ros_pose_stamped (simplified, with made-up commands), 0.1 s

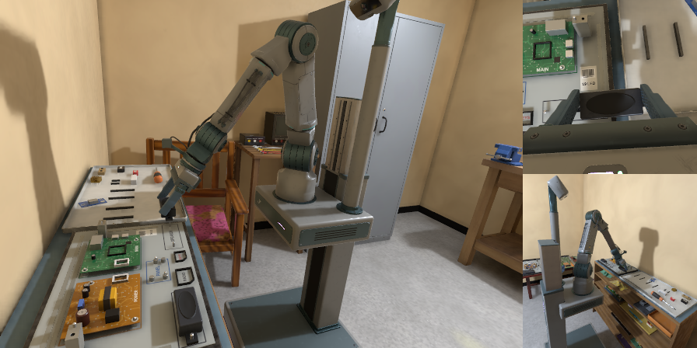R 532 107 84, 57 0 -82, 0 -100 0, 87. Base. Camera 575 871 417, -38 -88 -30, -93 37 9
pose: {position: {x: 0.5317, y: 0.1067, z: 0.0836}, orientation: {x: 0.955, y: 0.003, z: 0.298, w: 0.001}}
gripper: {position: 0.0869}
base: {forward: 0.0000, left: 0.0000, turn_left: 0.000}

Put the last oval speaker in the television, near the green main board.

pose: {position: {x: 0.5258, y: 0.1534, z: 0.0825}, orientation: {x: 0.955, y: 0.003, z: 0.295, w: 0.001}}
gripper: {position: 0.0769}
base: {forward: -0.0001, left: 0.0000, turn_left: 0.000}
